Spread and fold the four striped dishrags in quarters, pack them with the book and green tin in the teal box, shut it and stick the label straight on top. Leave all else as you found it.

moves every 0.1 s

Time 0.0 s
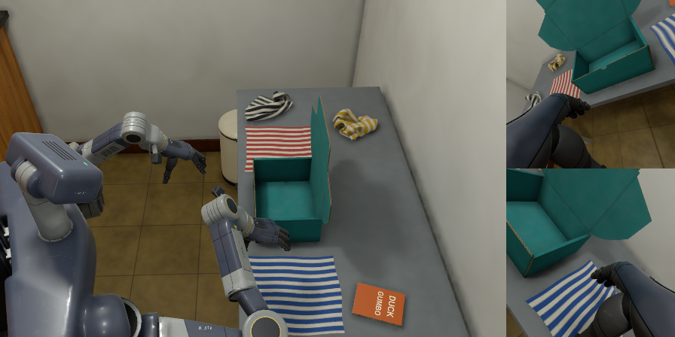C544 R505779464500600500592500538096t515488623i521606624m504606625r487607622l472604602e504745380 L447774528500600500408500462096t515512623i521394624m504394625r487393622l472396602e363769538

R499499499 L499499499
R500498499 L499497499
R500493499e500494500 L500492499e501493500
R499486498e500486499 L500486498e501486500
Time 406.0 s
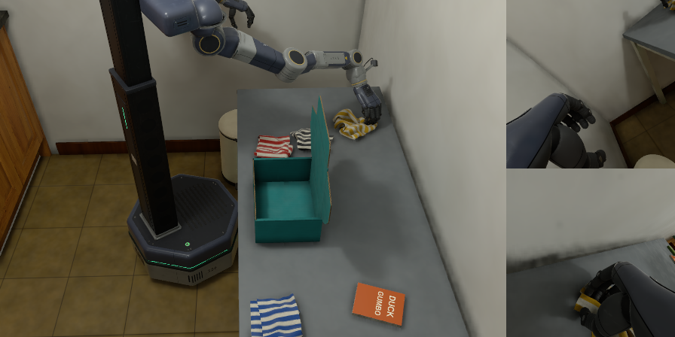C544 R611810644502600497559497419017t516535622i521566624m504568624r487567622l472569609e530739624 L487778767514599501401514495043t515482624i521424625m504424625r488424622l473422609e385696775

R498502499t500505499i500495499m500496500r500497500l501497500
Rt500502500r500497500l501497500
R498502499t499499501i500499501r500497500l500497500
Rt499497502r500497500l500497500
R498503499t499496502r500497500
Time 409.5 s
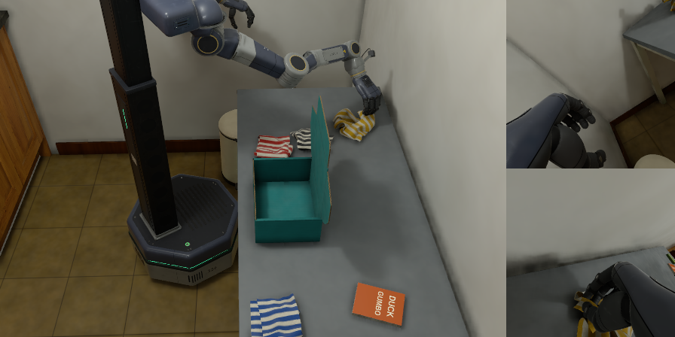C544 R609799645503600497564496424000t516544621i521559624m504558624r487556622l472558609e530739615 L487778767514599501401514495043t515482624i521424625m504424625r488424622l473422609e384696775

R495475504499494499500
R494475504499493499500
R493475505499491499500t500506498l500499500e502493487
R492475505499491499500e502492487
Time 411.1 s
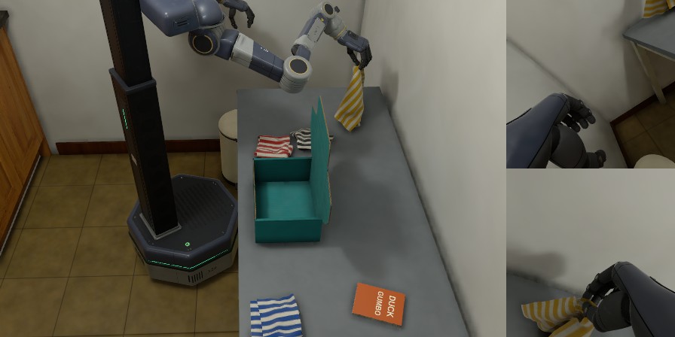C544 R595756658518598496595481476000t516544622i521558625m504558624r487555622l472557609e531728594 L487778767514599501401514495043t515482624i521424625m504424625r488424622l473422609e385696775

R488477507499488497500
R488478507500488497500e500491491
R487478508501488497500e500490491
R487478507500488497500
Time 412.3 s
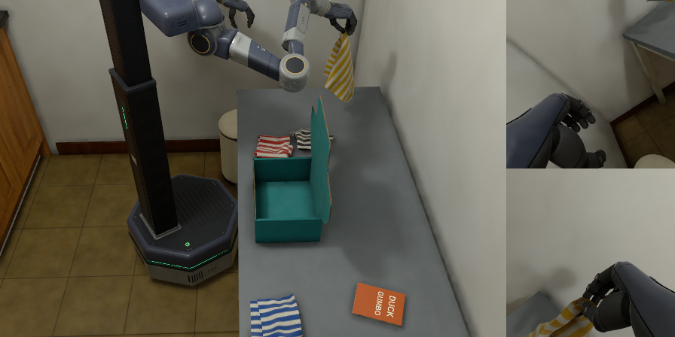C544 R580730669530595510591468527000t516544622i521558625m504558624r487555622l472557609e529720584 L487778767514599501401514495043t515482624i521424625m504424625r488424622l473422609e385696775

R492490503501494498500
R494492502501495499500
R495494501501496499500
hold
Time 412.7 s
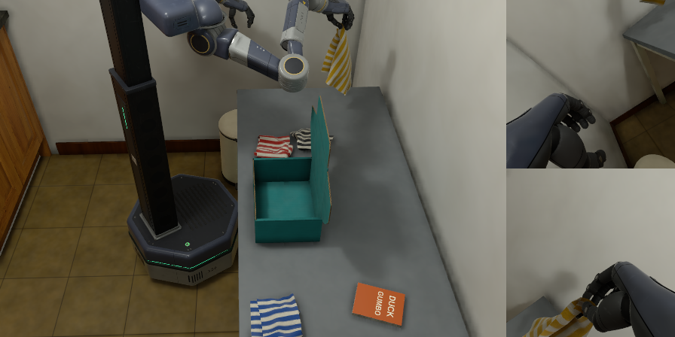C544 R577726670532594513588466534000t516544622i521558625m504558624r487555622l472557609e529720583 L487778767514599501401514495043t515482624i521424625m504424625r488424622l473422609e385696775

R499499500500500500500
hold
hold
hold
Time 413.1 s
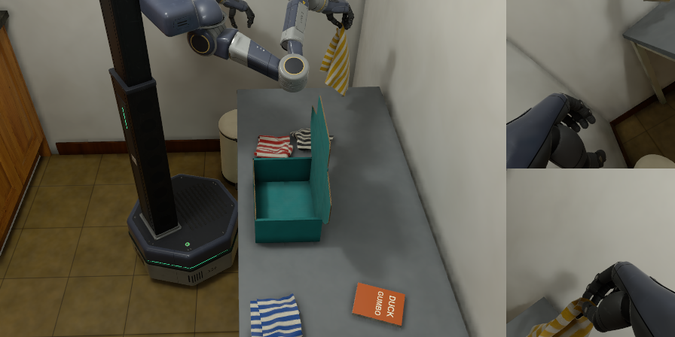C544 R577726671532594513588466534000t516544622i521558625m504558624r487555622l472557609e529720583 L487778767514599501401514495043t515482624i521424625m504424625r488424622l473422609e385696775

hold
hold
hold
hold
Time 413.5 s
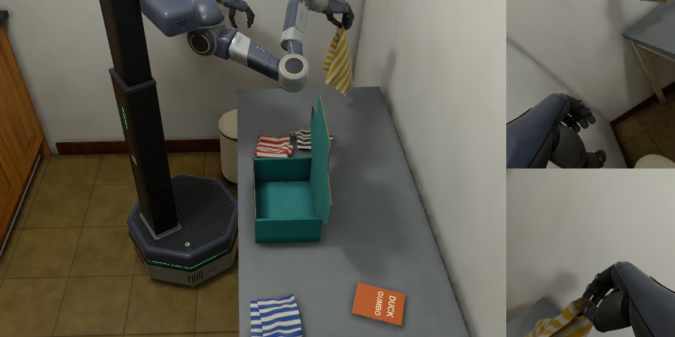C544 R577726671532594513588466534000t516544622i521558625m504558624r487555622l472557609e529720583 L487778767514599501401514495043t515482624i521424625m504424625r488424622l473422609e385696775

hold
hold
hold
hold
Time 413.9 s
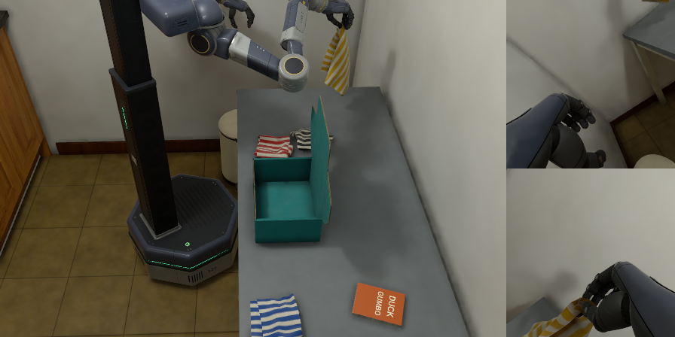C544 R577726671532594513588466534000t516544622i521558625m504558624r487555622l472557609e529720583 L487778767514599501401514495043t515482624i521424625m504424625r488424622l473422609e385696775

hold
hold
hold
hold
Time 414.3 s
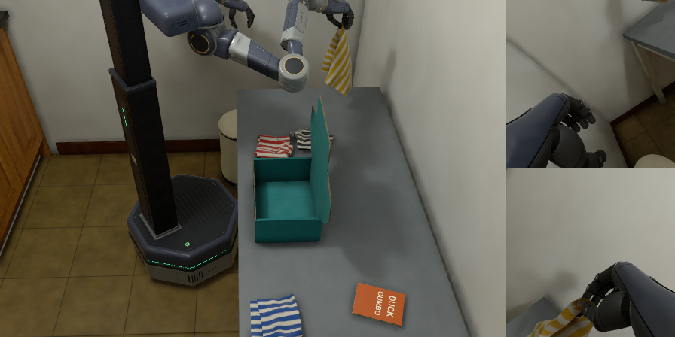C544 R577726671532594513588466534000t516544622i521558625m504558624r487555622l472557609e529720583 L487778767514599501401514495043t515482624i521424625m504424625r488424622l473422609e385696775

hold
hold
hold
hold
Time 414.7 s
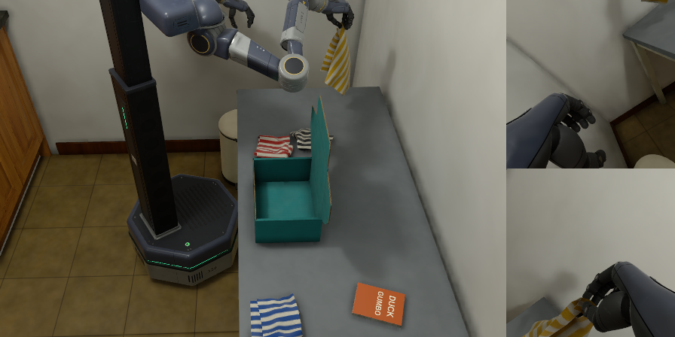C544 R577726671532594513588466534000t516544622i521558625m504558624r487555622l472557609e529720583 L487778767514599501401514495043t515482624i521424625m504424625r488424622l473422609e385696775

hold
hold
hold
hold
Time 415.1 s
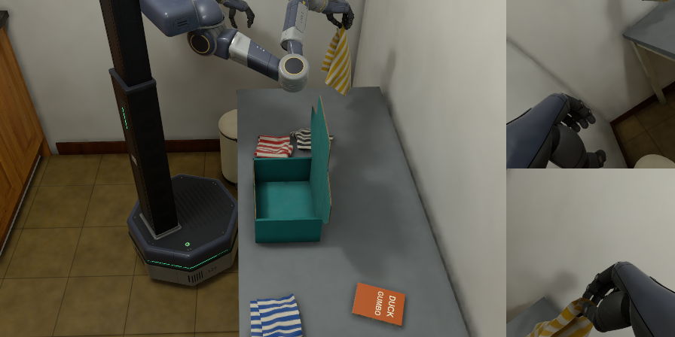C544 R577726671532594513588466534000t516544622i521558625m504558624r487555622l472557609e529720583 L487778767514599501401514495043t515482624i521424625m504424625r488424622l473422609e385696775

hold
hold
hold
hold
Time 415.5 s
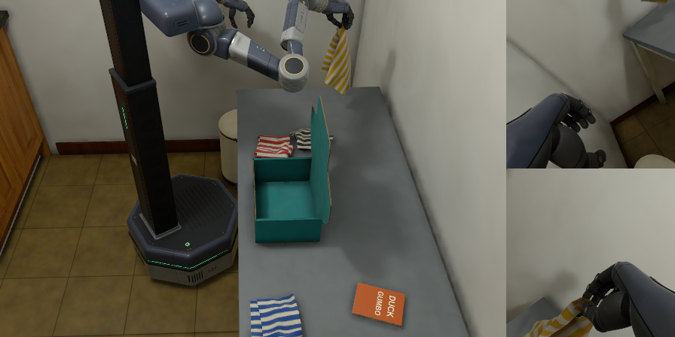C544 R577726671532594513588466534000t516544622i521558625m504558624r487555622l472557609e529720583 L487778767514599501401514495043t515482624i521424625m504424625r488424622l473422609e385696775

hold
hold
hold
hold
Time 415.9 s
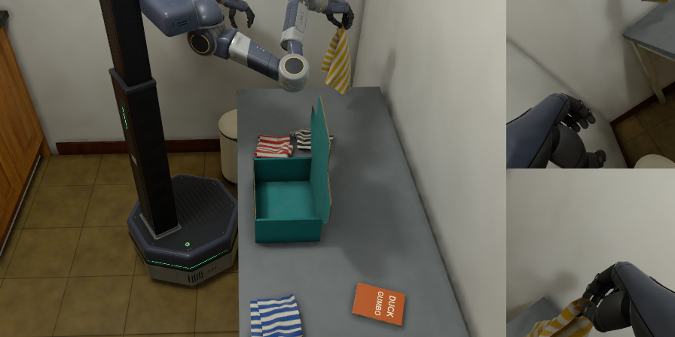C544 R577726671532594513588466534000t516544622i521558625m504558624r487555622l472557609e529720583 L487778767514599501401514495043t515482624i521424625m504424625r488424622l473422609e385696775

hold
hold
hold
Re500515507
Re500532519
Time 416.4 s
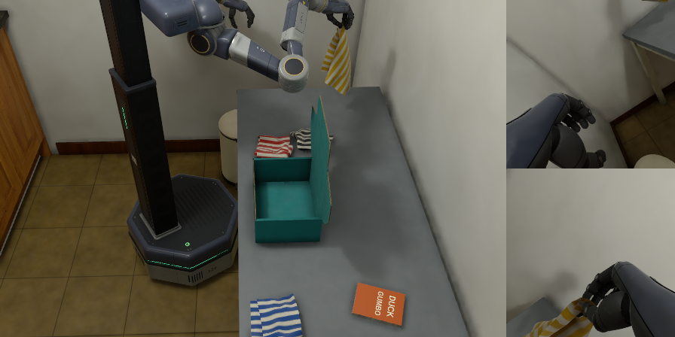C544 R577726670532594513588466534000t516544622i521558625m504558624r487555622l472557609e529722584 L487778767514599501401514495043t515482624i521424625m504424625r488424622l473422609e385696775

Re498540525
Re496538529
Re495533531
Re493531532
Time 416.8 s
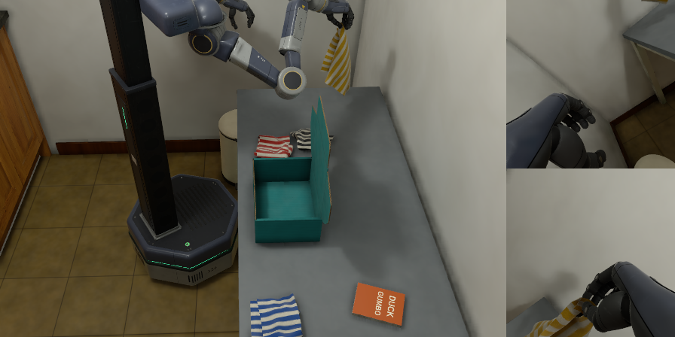C544 R577726671531594513588466534000t516544622i521558625m504558624r487555622l472557609e528739596 L487778767514599501401514495043t515482624i521424625m504424625r488424622l473422609e385696775

Re492527534
R499499499e490525534
Re489522535
Re489518534
